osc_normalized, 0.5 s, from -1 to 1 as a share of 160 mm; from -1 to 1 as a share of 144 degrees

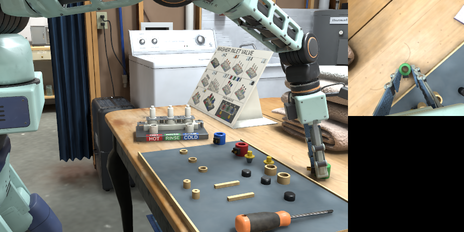R 718 -125 789, 23 -10 -97, -41 -91 -1, 34. Camera 160 -765 1112, 28 93 -25, 96 -29 0

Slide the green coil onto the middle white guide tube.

[-0.004, 0.008, 0.168, 0.000, 0.000, -0.008, 0.56]
